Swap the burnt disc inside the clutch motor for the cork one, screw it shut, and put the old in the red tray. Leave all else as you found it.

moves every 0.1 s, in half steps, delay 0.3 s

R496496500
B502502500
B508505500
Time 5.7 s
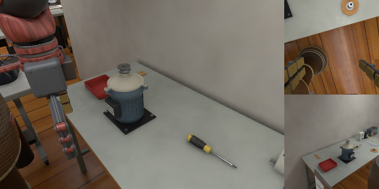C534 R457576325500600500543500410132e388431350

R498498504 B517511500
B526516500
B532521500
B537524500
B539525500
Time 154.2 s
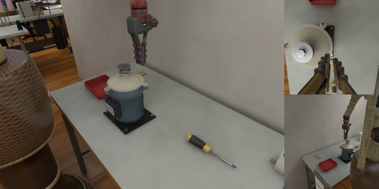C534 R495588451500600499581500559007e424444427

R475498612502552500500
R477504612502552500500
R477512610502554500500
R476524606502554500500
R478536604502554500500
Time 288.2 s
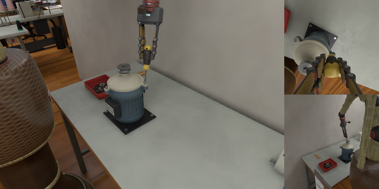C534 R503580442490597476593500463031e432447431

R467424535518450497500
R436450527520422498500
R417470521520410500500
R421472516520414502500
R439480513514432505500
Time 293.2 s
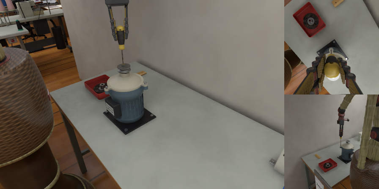C534 R475565462500600500600500499031e404426427

R499504490500614500500
R497504490500614500500
R495504488500616498500
R495504488500616500500
R493504491500614500500
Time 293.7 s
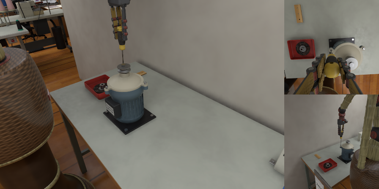C534 R476565461500600500553500415031e405427427

R493504493500614500500
R491504493500614500500
R491504493500616500500
R492504495500616500500
R490504497500614500500
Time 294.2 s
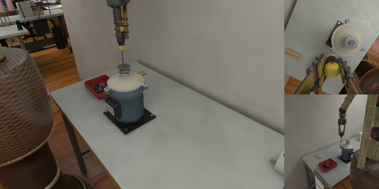C534 R475565459500600500456500410031e404426426

R490504499500614500500
R490504499500614500500
R492504501500614500500
R492504501500616500500
R494504500500608500500
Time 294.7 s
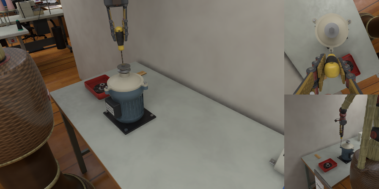C534 R473565459501600500400501499031e402426425

R494504498500570500500
R496504498500528500500
R498504496500506500500
R498504496
R498502496500498500500
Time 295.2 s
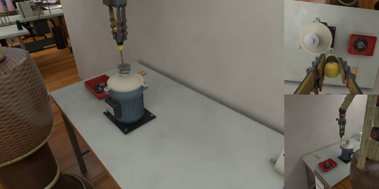C534 R472565460500600500430500572031e402425426

R498492496500486500500
R500482494502466500500
R501476492502432500500
R501478492500400500500
R503488492500382500500
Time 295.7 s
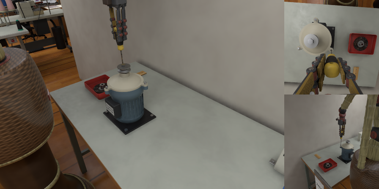C534 R472565460500600500426500567031e401425425

R506494496500380500500
R506498496500380500500
R506496498500378500500
R504496498500378500500
R504496500500378500500
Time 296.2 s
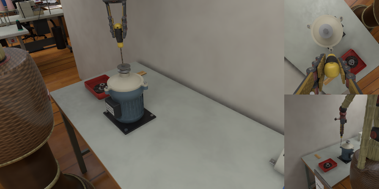C534 R473562459500600500400500493031e401424424

R504496502500380500500
R504496504502380500500
R502496504502378500500
R500496502500378500500
R498496502500378500500
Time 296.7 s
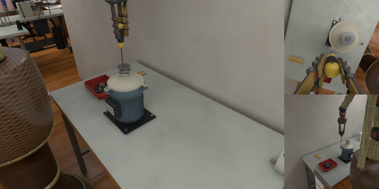C534 R475562460500600500468500405031e402425425

R498498504500378500500
R496498504500378500500
R494498502500380500500
R494496500500380500500
R494496500502378500500
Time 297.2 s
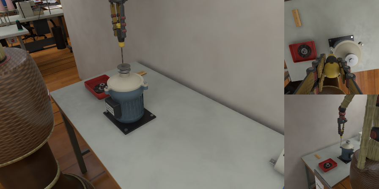C534 R475562461500600500569500428031e402425426

R492496499502378500500
R492496497500378500500
R492496497500378500500
R494496496500386500500
R496496496500428500500
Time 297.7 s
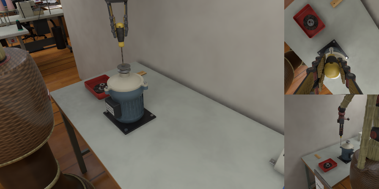C534 R474562462500600500597500526031e401425426

R498496496500470500500
hold
hold
hold
hold
